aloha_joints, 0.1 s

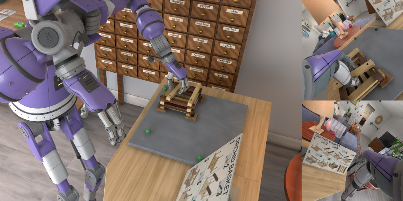R joints 110 51 -60 103 -106 100 -134, 491 -219 434, 0 0 -100, 100 0 0, 96, tips 15 -12 123, 21 106 124, 4 106 125, -13 107 122. L joints 90 102 -107 126 42 -37 53, 330 404 96, 0 0 -100, -100 -8 0, 31, tips 15 -23 125, 23 -69 125, 6 -69 125, -10 -40 66. Torso joints 516. Base. Camera 882 -581 927, -45 64 -63, 81 59 3
[1.570, 1.788, -1.866, 2.208, 0.726, -0.643, 0.928, 0.32, 0.015, -0.023, 0.125, 0.023, -0.069, 0.125, 0.006, -0.069, 0.125, -0.010, -0.040, 0.066, 1.928, 0.888, -1.043, 1.795, -1.856, 1.745, -2.344, 1.00, 0.015, -0.012, 0.123, 0.021, 0.106, 0.124, 0.004, 0.106, 0.125, -0.013, 0.107, 0.122, 0.516, 0.000, 0.000, 0.000]

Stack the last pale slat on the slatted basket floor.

[1.570, 1.788, -1.866, 2.208, 0.726, -0.644, 0.930, 0.27, 0.015, -0.029, 0.124, 0.023, -0.065, 0.125, 0.006, -0.064, 0.125, -0.010, -0.040, 0.066, 1.928, 0.888, -1.043, 1.796, -1.856, 1.745, -2.344, 1.00, 0.015, -0.012, 0.123, 0.021, 0.106, 0.124, 0.004, 0.106, 0.125, -0.013, 0.107, 0.122, 0.516, 0.000, 0.000, 0.000]
